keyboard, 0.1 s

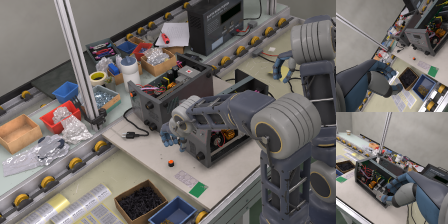R 281 905 1258, -33 89 -31, -70 -1 72, 19, tips 13 23 105, 18 55 106, 3 54 106, -10 55 102. L -70 906 971, 0 100 -1, 56 -1 -83, 26, tips 13 -21 103, 18 -58 105, 3 -62 104, -10 -64 102. Camera 2020, -7 62 78, 99 11 0

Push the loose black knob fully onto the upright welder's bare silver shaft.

R> d7 f18 w14 k2 e1 j2 x5 thumb 0 2 -1 index 0 -2 -1 middle 0 0 -1 L> a3 f18 w16 e2 z9
